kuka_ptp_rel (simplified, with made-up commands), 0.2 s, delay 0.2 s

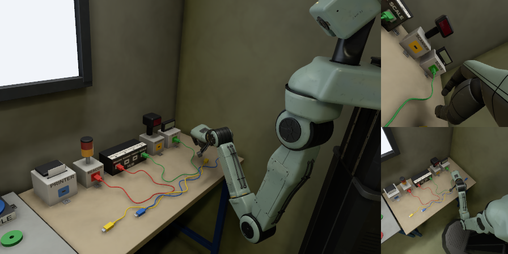R joints 46 3 135 -14 -75 -16, 401 -416 78, 0 -55 -83, 72 -58 38, 14, tips 19 33 149, 21 79 150, 8 52 89, -13 49 80. Torso joints 511. Base. Camera 283 722 666, 14 -91 -40, -98 -19 10

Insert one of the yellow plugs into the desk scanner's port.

PTP_REL {A1 0.73, A2 -1.73, A3 1.15, A4 2.39, A5 0.31, A6 -8.67}
GRIP(12.9)
